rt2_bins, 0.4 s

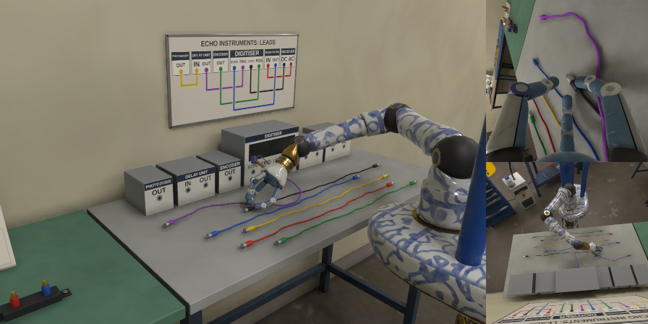R 558 228 894, 2 81 -58, -1 -58 -81, 30, tips 0 -23 146, 20 12 147, -20 12 147. Base. Camera -330 1025 1435, 72 -61 -33, -64 -77 2

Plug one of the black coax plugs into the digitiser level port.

0 129 133 122 128 128 128 200 128 128 128 128 128 128 128 128 128 128 128 128
